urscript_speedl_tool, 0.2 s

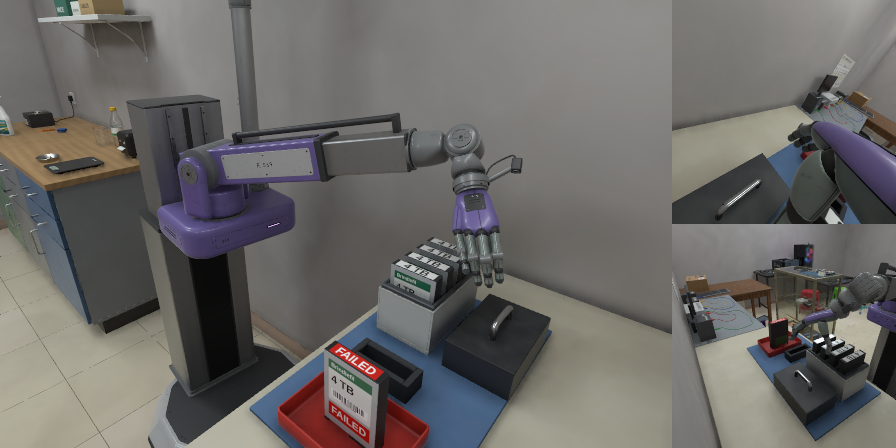R 283 372 629, 25 96 -12, -25 -6 -97, 93, tips 15 -18 118, 21 112 114, 4 114 118, -12 114 114, -29 110 93. Camera 1431, 0 42 91, 100 -1 0

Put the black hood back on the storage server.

speedl(in_tool([0.031, -0.005, 0.016, -0.14, 0.10, 0.65]), a=5)
rq_move(0)
set_thumb([0.000, 0.000, 0.000])
set_index([0.000, 0.000, 0.000])
set_middle([0.000, 0.000, 0.000])
set_ring([0.000, 0.000, 0.000])
set_little([0.000, 0.000, 0.000])
